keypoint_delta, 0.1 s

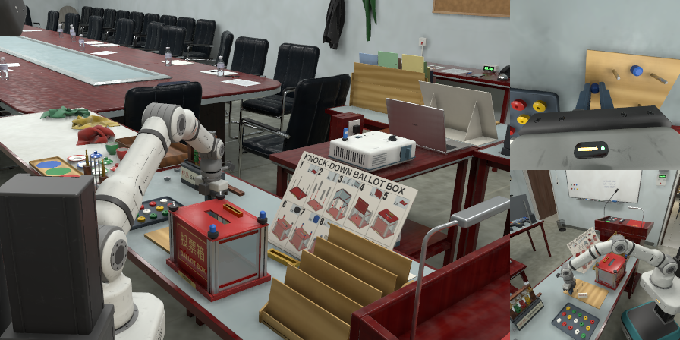R -132 731 1689, 0 100 0, 78 0 -63, 15. Base. Camera 755, 1 32 95, 100 -2 0

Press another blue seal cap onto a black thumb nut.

R500500500512500491488500510 B500500500
